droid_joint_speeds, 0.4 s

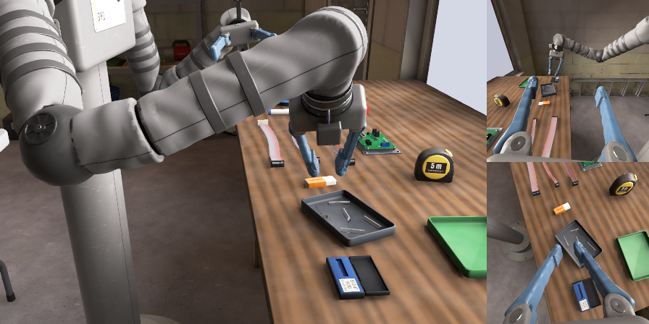R joints 36 45 -18 90 -138 120 -110, 556 -306 122, 9 55 -83, 99 -1 10, 26. L joints 1 17 3 132 -112 91 -83, 385 62 248, 18 -98 -7, -97 -16 -17, 124. Camera 493 -975 415, -10 91 -40, 99 10 -1

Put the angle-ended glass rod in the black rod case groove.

[0.48, -0.28, -0.70, -0.67, -0.13, 0.02, -0.46, 0.79, 0.00, 0.00, 0.00, 0.00, 0.00, 0.00, 0.00, 0.00]
